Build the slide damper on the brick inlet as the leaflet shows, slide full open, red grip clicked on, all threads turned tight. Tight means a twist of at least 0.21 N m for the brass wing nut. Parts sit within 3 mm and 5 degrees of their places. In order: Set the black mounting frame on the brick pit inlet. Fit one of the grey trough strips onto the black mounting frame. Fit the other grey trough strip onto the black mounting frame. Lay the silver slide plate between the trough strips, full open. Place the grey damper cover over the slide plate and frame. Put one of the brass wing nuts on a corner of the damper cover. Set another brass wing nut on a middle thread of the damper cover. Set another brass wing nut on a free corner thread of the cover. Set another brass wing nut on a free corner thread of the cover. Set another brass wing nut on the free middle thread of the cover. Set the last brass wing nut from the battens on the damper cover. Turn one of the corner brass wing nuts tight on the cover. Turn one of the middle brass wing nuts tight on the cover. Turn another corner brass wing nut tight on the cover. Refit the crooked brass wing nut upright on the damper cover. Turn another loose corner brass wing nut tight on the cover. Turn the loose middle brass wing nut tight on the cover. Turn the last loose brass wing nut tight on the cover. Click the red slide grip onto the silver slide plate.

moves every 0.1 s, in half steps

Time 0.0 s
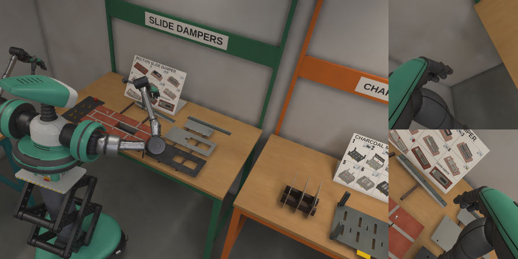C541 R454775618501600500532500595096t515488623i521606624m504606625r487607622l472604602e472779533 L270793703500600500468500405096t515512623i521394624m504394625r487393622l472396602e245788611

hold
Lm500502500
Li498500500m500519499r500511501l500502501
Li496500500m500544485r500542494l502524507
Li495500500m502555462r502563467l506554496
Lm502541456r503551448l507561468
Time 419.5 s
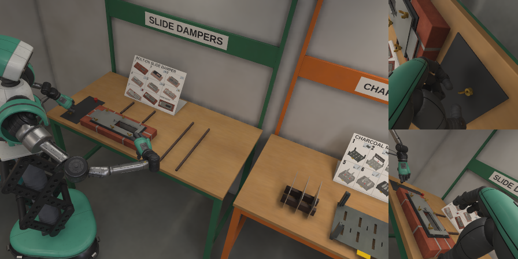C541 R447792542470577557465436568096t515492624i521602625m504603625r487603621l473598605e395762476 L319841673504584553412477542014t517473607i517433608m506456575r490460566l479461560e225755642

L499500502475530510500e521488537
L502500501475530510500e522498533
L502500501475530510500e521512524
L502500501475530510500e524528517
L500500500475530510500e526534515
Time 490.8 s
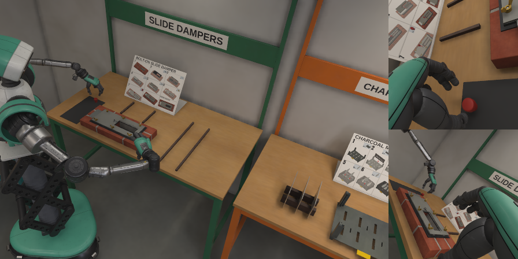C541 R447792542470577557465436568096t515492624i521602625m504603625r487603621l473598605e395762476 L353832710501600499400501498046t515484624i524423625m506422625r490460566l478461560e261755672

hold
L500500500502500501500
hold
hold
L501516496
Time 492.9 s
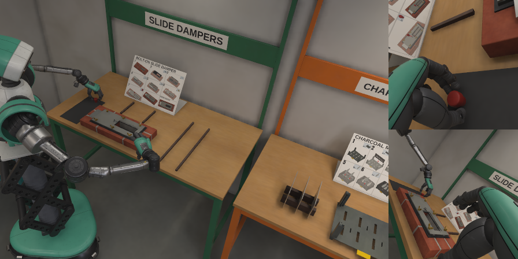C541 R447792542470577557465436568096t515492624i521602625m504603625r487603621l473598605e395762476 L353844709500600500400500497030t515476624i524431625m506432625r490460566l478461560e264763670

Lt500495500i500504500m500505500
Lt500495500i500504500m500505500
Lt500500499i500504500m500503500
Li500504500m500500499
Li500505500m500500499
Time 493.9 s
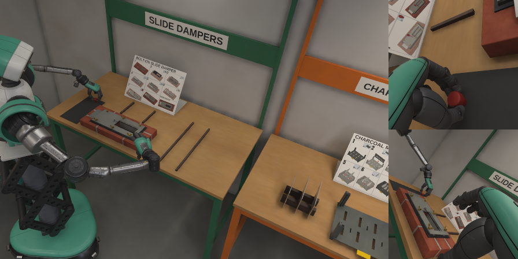C541 R447792542470577557465436568096t515492624i521602625m504603625r487603621l473598605e395762476 L353844709500600500400500497018t515471624i524439625m506438625r490460564l479461558e264763670

Lm499512495r500500497l501500497
Lr500500497
Lt502478493r500500497l500500498
L500498500r500500497l500500498
L500486500
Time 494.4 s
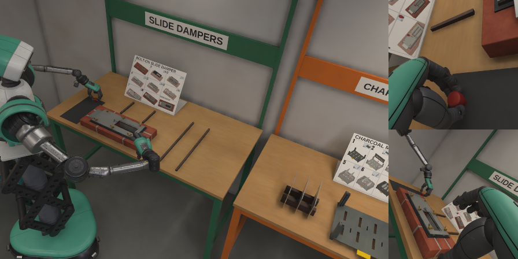C541 R447792542470577557465436568096t515492624i521602625m504603625r487603621l473598605e395762476 L353844709500600500400500497018t515471624i523439625m506438625r491460559l479461554e264763670

L501470496r499499498l500499498
L508444488500496500500
L517426476500492500500
L526416460500490500500t502476492i498512496r500499499l500499499
L535420447498490499500t502473490i498514495m500514494
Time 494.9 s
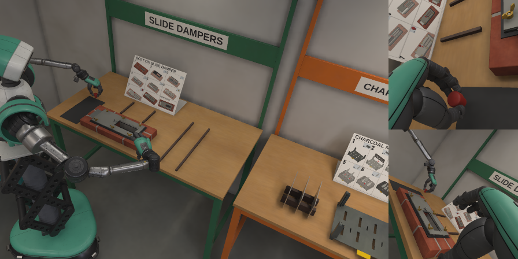C541 R447791542470577557465436568096t515492624i521602625m504603625r487603621l473598605e395762476 L356829705500600501400500492017t515471624i523439625m506438625r490459557l479460552e260752673

L547442432498488499500t503470488i498515494m500515493r500499499l500499499
L556470418497488501500t503468486i498516493m499516492r500499499
L562488412499488502500m499516492
L562494412500488500500i497515494r500498499
L562496412501486498500t502472489i497514495m500515493
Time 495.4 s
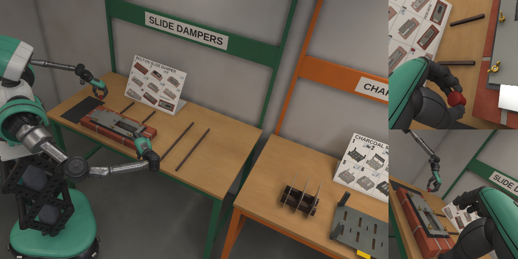C541 R447792542470577557465436568096t515492624i521602625m504603625r487603621l473598605e395762476 L369820686499600500401499483016t515470624i525439625m506438625r490458556l478459551e264757673

L563498410501486498500t502475491i497512496m499513494
L563498410500488500500t501479493i497511497m500512495
L562496412500488500500i497511496
L563496410500488500500
L560500411500488500500t501478492
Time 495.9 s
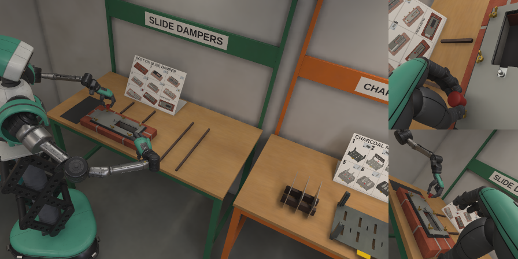C541 R447792542470577557465436568096t515492624i521602625m504603625r487603621l473598605e395762476 L388820660500600500405500470018t515471624i524439625m507438625r490457556l478459551e280776666

L559504415500490500500t502477492i498510496
L552508423500490500500e567536464
L535518449
L514526477
L502522494
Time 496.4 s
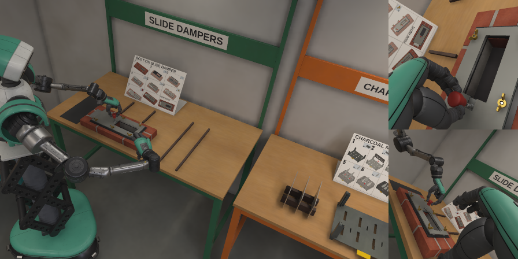C541 R447792542470577557465436568096t515492624i521602625m504603625r487603621l473598605e395762476 L399823644499600500407500464018t515471624i523439625m507438625r490457556l478459551e294785658

hold
hold
hold
hold
L499502502
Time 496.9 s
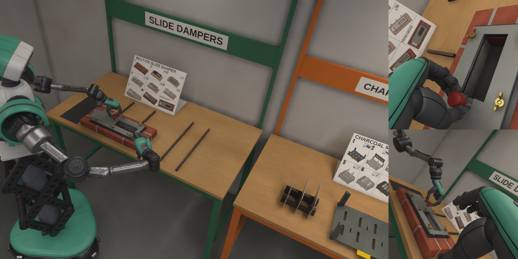C541 R447792542470577557465436568096t515492624i521602625m504603625r487603621l473598605e395762476 L399825644500600500407500464018t515471624i523439625m507438625r490457556l478459551e294785658

L499506504500498500500
L497510503
L497510501
L500510500
L500510500
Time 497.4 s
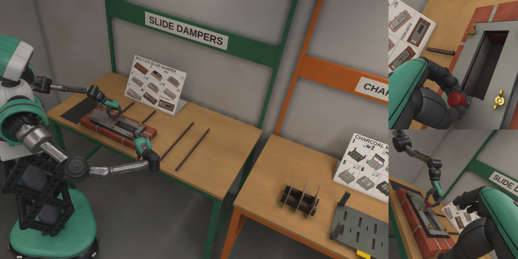C541 R447792542470577557465436568096t515492624i521602625m504603625r487603621l473598605e395762476 L399827644500600500407500463018t515471624i523439625m507438625r490457556l478459551e293786658

L500510500
L500498500t503476491m499513494
Lt503474490i498512496
hold
Lm499514493
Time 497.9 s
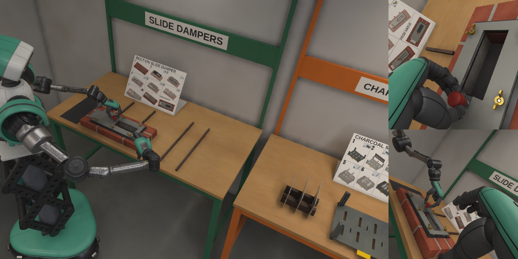C541 R447792542470577557465436568096t515492624i521602625m504603625r487603621l473598605e395762476 L399827644500600500407500463017t515471624i523439625m507438625r490457556l478459551e293786658

hold
hold
L500500500t502478492i498510496m499512494
L500502500
L498504499
L498506499
